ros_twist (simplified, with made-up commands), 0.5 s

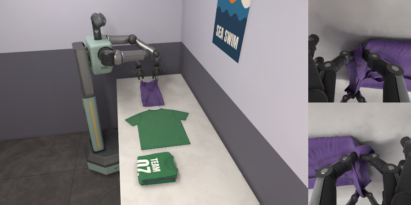R 459 98 853, 14 0 -99, 25 97 3, 1, tips 0 -11 143, 23 78 145, 0 7 145, -23 84 143. L 607 54 853, -4 3 -100, -26 -97 -2, 2, tips 0 12 144, 23 -77 145, 0 -7 144, -23 -78 145. Base. Camera -238 -1886 1939, 33 78 -54, 92 -40 -1

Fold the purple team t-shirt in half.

right_twist: {linear: {x: -0.014, y: -0.058, z: 0.066}, angular: {x: 0.04, y: -0.01, z: 0.00}}
right_gripper: {position: 0.000}
right_thumb: {thumb_x: 0.000, thumb_y: 0.002, thumb_z: -0.001}
right_index: {index_x: 0.000, index_y: 0.000, index_z: 0.000}
right_middle: {middle_x: 0.000, middle_y: -0.002, middle_z: -0.003}
right_ring: {ring_x: 0.000, ring_y: 0.000, ring_z: 0.000}
left_twist: {linear: {x: -0.014, y: -0.059, z: 0.064}, angular: {x: 0.05, y: 0.00, z: 0.00}}
left_gripper: {position: 0.000}
left_thumb: {thumb_x: 0.000, thumb_y: -0.002, thumb_z: -0.001}
left_index: {index_x: 0.000, index_y: 0.000, index_z: 0.000}
left_middle: {middle_x: 0.000, middle_y: 0.003, middle_z: 0.001}
left_ring: {ring_x: 0.000, ring_y: 0.000, ring_z: 0.000}
cmd_vel: {linear: {x: 0.000, y: 0.000}, angular: {z: 0.000}}
